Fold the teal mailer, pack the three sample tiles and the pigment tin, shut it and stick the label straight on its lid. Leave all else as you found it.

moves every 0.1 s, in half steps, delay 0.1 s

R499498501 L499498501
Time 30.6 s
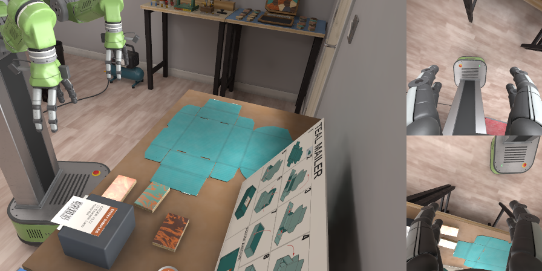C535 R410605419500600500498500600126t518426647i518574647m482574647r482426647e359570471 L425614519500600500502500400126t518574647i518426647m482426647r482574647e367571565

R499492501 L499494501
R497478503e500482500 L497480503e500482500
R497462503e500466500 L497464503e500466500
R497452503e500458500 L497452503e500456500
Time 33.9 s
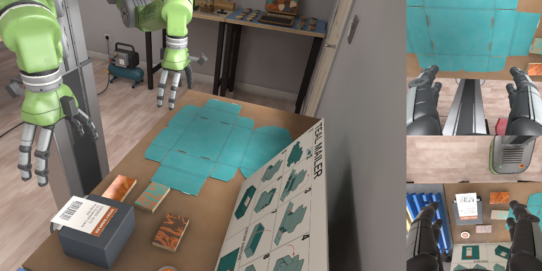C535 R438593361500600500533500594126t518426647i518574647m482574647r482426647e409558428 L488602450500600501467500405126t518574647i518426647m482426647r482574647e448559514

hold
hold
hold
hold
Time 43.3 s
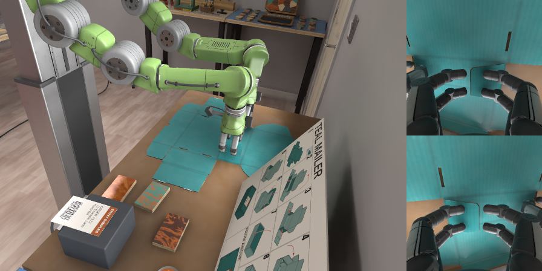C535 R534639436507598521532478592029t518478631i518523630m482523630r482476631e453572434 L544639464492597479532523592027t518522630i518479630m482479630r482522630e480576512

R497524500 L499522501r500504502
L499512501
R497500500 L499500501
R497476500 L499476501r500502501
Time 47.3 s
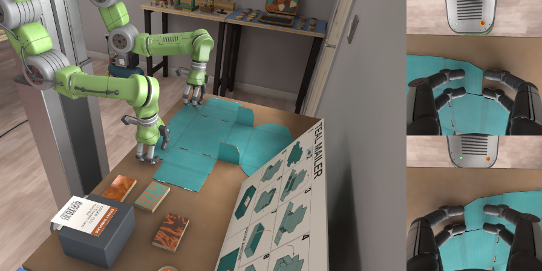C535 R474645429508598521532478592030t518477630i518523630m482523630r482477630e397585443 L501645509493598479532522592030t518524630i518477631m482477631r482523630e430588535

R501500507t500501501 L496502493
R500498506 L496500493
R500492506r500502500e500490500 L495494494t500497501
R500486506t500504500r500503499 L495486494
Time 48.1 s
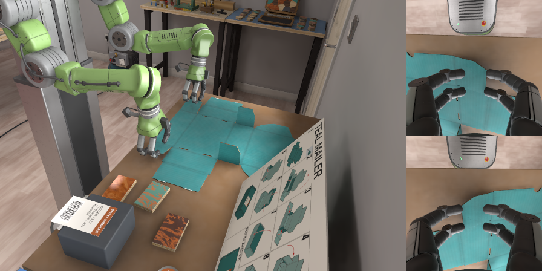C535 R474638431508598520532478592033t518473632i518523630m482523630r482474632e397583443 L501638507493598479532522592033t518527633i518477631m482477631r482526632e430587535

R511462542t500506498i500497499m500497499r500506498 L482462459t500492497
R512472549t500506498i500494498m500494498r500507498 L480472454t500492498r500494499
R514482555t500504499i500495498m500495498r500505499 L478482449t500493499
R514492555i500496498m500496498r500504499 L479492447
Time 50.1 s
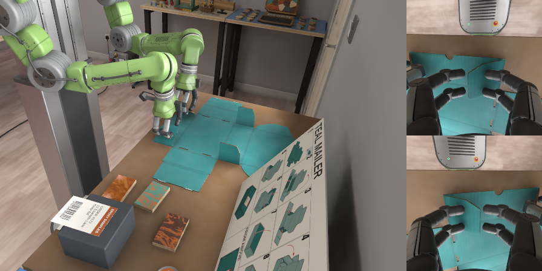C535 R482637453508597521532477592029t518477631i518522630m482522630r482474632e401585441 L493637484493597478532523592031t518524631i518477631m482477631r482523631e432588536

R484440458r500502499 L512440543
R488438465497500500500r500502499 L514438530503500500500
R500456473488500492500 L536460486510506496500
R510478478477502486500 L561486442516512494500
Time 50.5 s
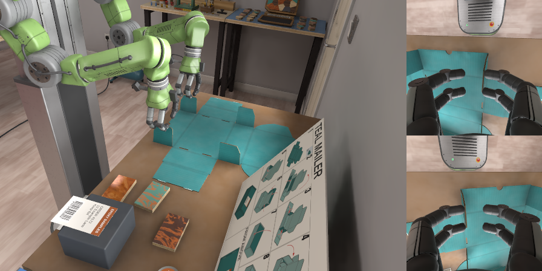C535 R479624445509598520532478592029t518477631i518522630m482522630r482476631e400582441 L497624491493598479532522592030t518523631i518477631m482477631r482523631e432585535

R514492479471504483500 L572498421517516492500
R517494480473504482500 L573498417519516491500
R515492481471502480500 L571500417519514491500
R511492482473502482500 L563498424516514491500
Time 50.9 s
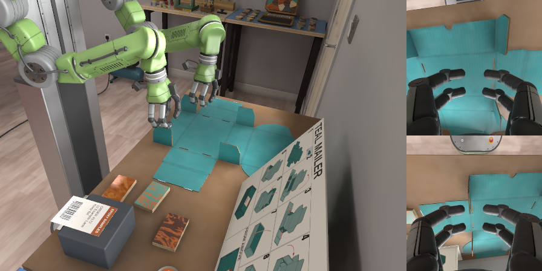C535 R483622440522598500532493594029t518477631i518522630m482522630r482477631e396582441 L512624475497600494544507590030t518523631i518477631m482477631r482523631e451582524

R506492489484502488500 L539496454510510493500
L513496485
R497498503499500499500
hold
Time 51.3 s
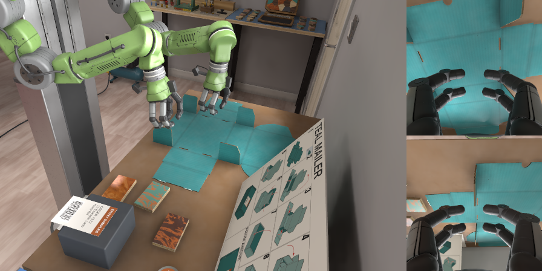C535 R485621437529595490533500595029t518477631i518522630m482522630r482477631e393583440 L519624467499600501549500587030t518523631i518477631m482477631r482523631e461579514

hold
hold
R499510501495500488500t500494500i500506500m500506500r500495500 L500542500t500505500i500495500m500495500r500505500
R496520504493500477500t500489502i500512503m500512503r500489503 L501582501
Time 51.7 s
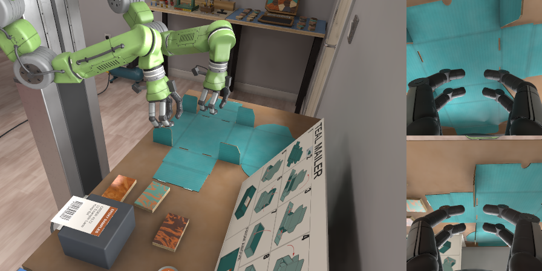C535 R485621438530595489533501595029t518477631i518522630m482522630r482477631e392583440 L519625467500600500549500587030t518523631i518477631m482477631r482523631e461579514

R494524505491500473500t500487507i500517510m500517510r500484510 L500594503
R494524505491500473500t500483515i500518515m500518515r500482515 L499582501
R494524505491500473500t500485513i500514512m500514512r500486512 L499562501
R494522505491500473500i500509507m500509507r500491507 L499544501
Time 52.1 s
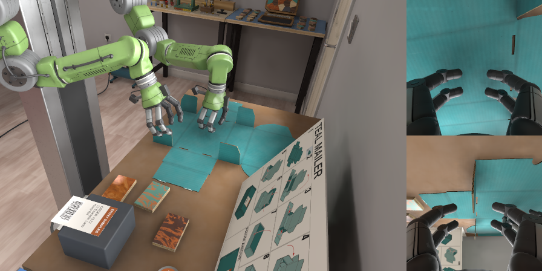C535 R485626438547587483533501594066t518460642i518542642m482542642r482458643e381584437 L519644467499600501549500587039t518528631i518472631m482472631r482527631e460583515

R496512504 L499524501
R497504503499500493500i500501501m500501501
hold
R503502500 Li500499502
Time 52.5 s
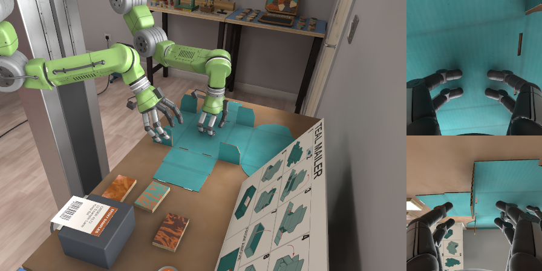C535 R484628439556581480533500594079t518453646i518548647m482548647r482452647e375583434 L520646467501600500549500587039t518528630i518473629m482473630r482527630e460584515

Rt500509500i500492500m500511500r500489500 Lm500499502
Rt500522501i500485501 Lr500501502
Rt500520502i500482499m500511500r500489500
Rt500518501i500482498m500508500r500491500 Lt500500502i500498503m500498502
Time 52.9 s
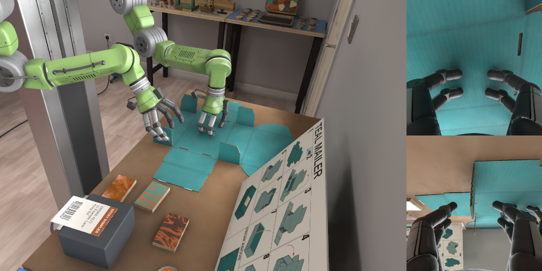C535 R484629439556581481533500594057t518466647i518539647m482556647r482443647e375583434 L520646467501600500549500587039t518528630i518473629m482473630r482527630e460584515

Rt500519499i500483497m500507500r500492500
Rt500520497i500485497m500506499 Lt500499502r500501502
Rt500516497i500487498m500504500 Lm500498502
Rt500509498i500488498m500502500 Li500498503r500502502
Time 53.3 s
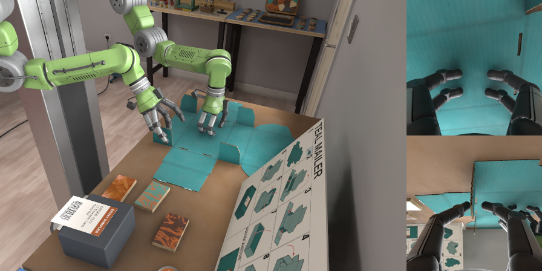C535 R484629439556581481533500594014t518490646i518519644m482564647r482434647e375583434 L520646467501600500549500587039t518528630i518473630m482473630r482527630e460584515

Ri500488498 Lm500498502
Ri500488497
Ri500488497 Lm500497503r500502503
Rt500503499i500487495 Li500497504
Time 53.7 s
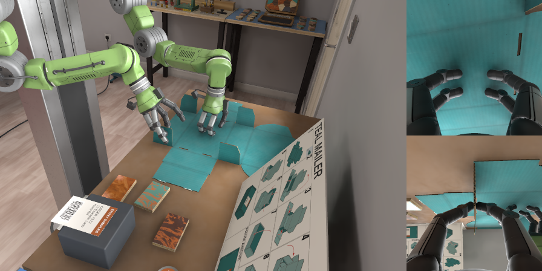C535 R484628439556581481533500594000t518494646i518509643m482566647r482434647e375583434 L520646467500600500549500587039t518528630i518473630m482473630r482527630e460584515

Rt500506498 Lt500500502
Rt500509496 Li500497503r500503502
Rt501511495
R504502499t501513494 Li500496503
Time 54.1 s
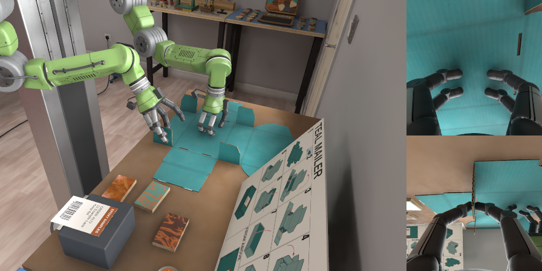C535 R484628439556581481533500594000t518493646i518507643m482566647r482434647e375583434 L520645467501600500549500587039t518528631i518473631m482473631r482527631e460584515

R507502499 Lm500496502
hold
hold
R511502498501500507500 Lt500500501r500504502
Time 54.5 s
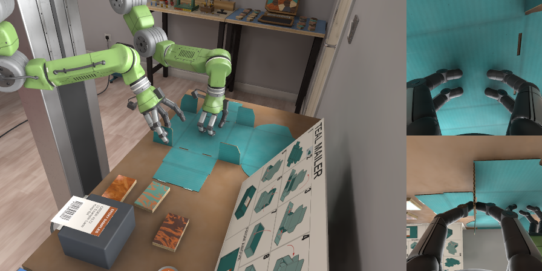C535 R484628439556581481533500594000t519495645i518508643m482566647r482434647e375583434 L520645467501600500549500587039t518528631i518473631m482473631r482527631e460584515

R520500495504500513500
R529500493506500519500 Li500495503m500495502
R537502491509500525500
R544506489510500529500
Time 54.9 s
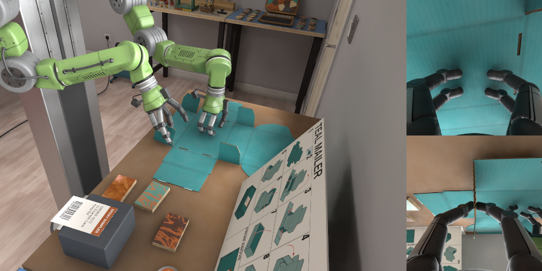C535 R487628438547587483533500594000t519495645i518509643m482566647r482434647e381585437 L520645467501600499549500587039t518528631i518473631m482473631r482527631e460584515

R549512488511500530500t499501500 Lr500504501
R549518488511500530500t498501500 Lm500495501
R546524488511500533500t497501500
R544528489511500533500t497505498 Li500494502r500504501
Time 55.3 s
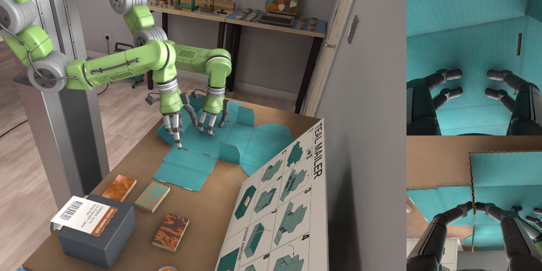C535 R495631437526596491533500595000t518492646i518506642m482566647r482434647e401586441 L520645467500600499549500587039t518528631i518473630m482472631r482528631e460584515

R540530491510500532500t498509496 Lt500500501
R534532490511500530500t500512494 Li500494503m500497502
R527534494511500527500
R520536495507500520500 Lm500498502r500503502
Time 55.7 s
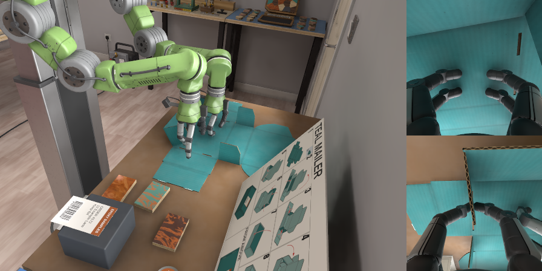C535 R502637435503600499533500595000t517492646i518506642m482566647r482434647e422583440 L520646467501600500549500587039t518527630i518472630m482471630r482528630e460584515

R510538496502500511500 L498514504500500500500t500501501
R504534499 L511482506500496497500
R501528501 L526444508499492493500m500499502
R499528499t502505499m500502500r500501500 L538414506498492491500i500501500m500501500r500499500
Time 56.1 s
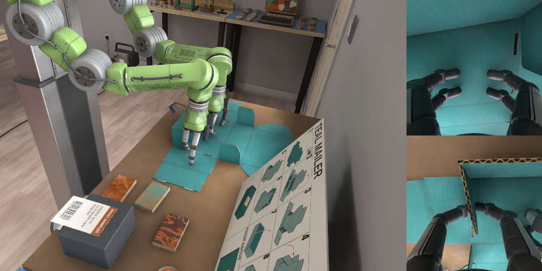C535 R504641435496600502532500595000t517493645i518507642m482564647r482433647e430582439 L521642468502600499547500588044t519528631i518468633m482469632r482530632e460584515

Rt503507498m500504500r500502500 L542412508498492491500t500500499i500504498m500503499r500497499
Rt504510497m500505499r500503500 L557426513495490488500i500505498
Rt503512495r500504500 L571446522494488487500i500503498m500502499r500498499
R496526501t502513495r500505501 L581470532494490484500
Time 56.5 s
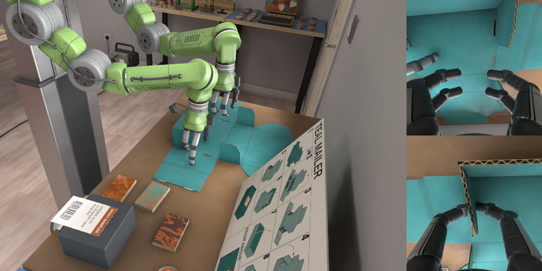C535 R504642435497600501532500595000t519494646i518508643m482568646r482434646e430582439 L532625470510599496540500591041t519528631i518471631m482472631r482528631e463581515

R496526504501500504500t501513495m500499500r500505502 L583492538492490483500
L576518536492490483500
L562534530495492486500
Rt497502499m500494502r500500501 L535528517498496491500
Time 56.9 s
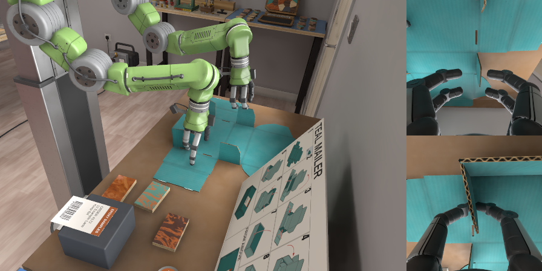C535 R504642434496600501532501595000t520494646i518508643m482569645r482434646e430582439 L548625477522597492534500594040t519528630i518472631m482472631r482528631e468580517

Rt496503498m500491503 L513512505
R494526503t495505497m500488504r500501502
Rt495508496m500488504r500503502
Rt497510495m500488504r500506502
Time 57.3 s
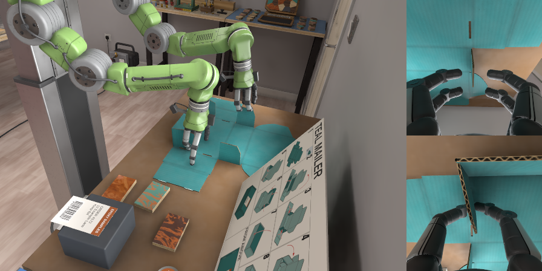C535 R504641435497600501532500595000t517492646i518506643m482566646r482432646e430582439 L551627479525597491533500594040t519528630i518472631m482472631r482528631e468581518

Rt500513495r500509502
L503504497
hold
L503504497
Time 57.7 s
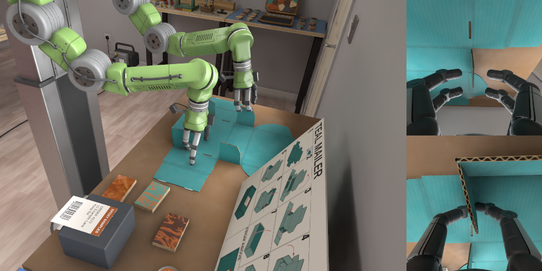C535 R504641435498600501532499595000t515494646i518507643m482566647r482432646e430582439 L551627479525597491533500594040t519528630i518472631m482472631r482528631e468581518

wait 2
L501500499
L501508499
L503524500
L504534499
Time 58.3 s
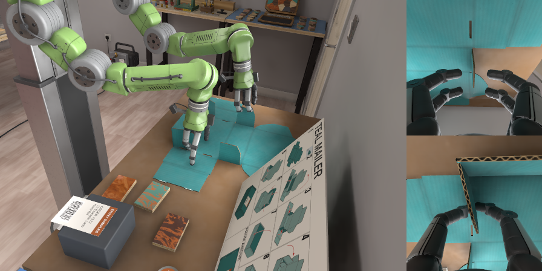C535 R504641435498600501532499595000t515494646i518508643m482566647r482432646e430582439 L551628479525597491533500594040t519528630i518472631m482472631r482528631e468581518

L504530499
L501520499
hold
hold
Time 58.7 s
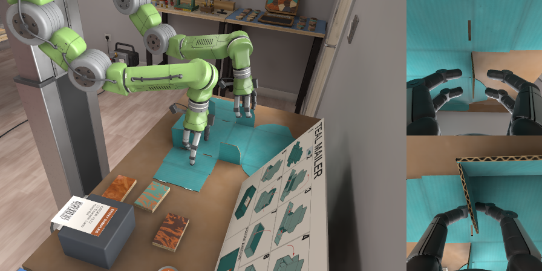C535 R504641435498600501532499595000t515494646i518508643m482566647r482432646e430582439 L552634479525597492533500594040t519528630i518472631m482472631r482528631e468582518

L501502499
hold
Lt500488502i500507503m500507503r500493503
hold
Lt500490502i500507503m500507503r500493503
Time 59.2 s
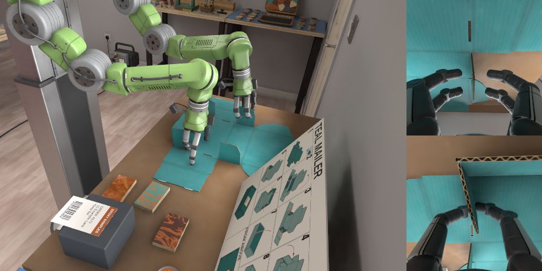C535 R504641435498600501532499595000t515494646i518508643m482566647r482432646e430582439 L551634479525597491533500594037t519526631i518473631m482473631r482527631e468582518

Lt500497502i500507503m500507503r500493503
Lt500500502i500506503m500508502r500492502
Lt500501502i500504503m500509500r500491500
Lt500501502i500500503m500511498r500490498
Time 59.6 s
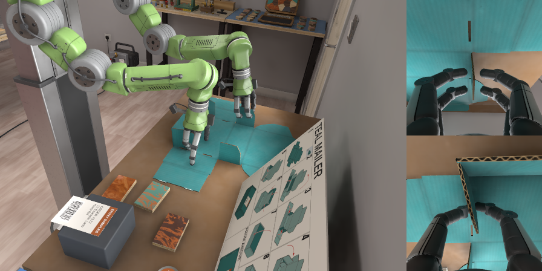C535 R504641435498600501532499595000t515494646i518508643m482566647r482432646e430582439 L551634479525597491533500594019t519516634i518481635m482481636r482518636e468582518

Lt500502503i500497504m500511498r500489498
Li500496504m500511497r500489497
Lt500501503i500496504m500511497r500489497
Lt500501502i500496503m500511495r500489495
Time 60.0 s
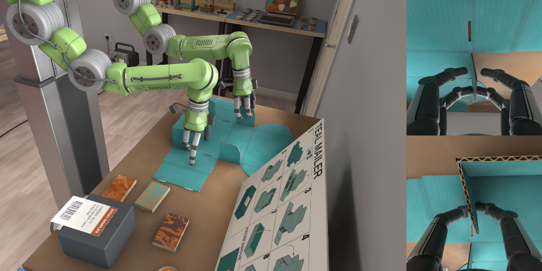C535 R504641435498600501532499595000t515494646i518508643m482566647r482432646e430582439 L551634479525597491533500594022t519518637i518480640m482492634r482508634e468582518

Lt500501502i500496503m500511495r500489495
L503502500i500495504
Lt500501501
Li500496503
L504502502t500501501
hold
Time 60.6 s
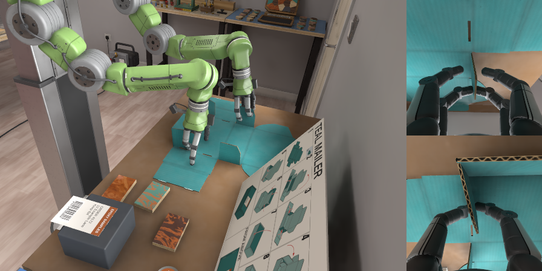C535 R504641435498600501532499595000t515494646i518508643m482566647r482432646e430582439 L551634479525597491533500594032t519520640i518472646m482493635r482507635e468582518

hold
hold
hold
L497498500
L490492504
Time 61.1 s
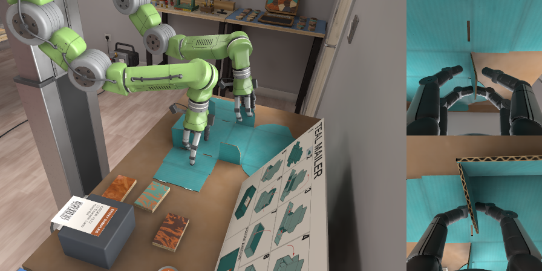C535 R504641435498600501532499595000t515494646i518508643m482566647r482432646e430582439 L551634479525597491533500594034t519521641i518471647m482493635r482507635e468582518

L477484507500500503500
L467480511501500504500
L455486513503500506500
L448494517505500509500
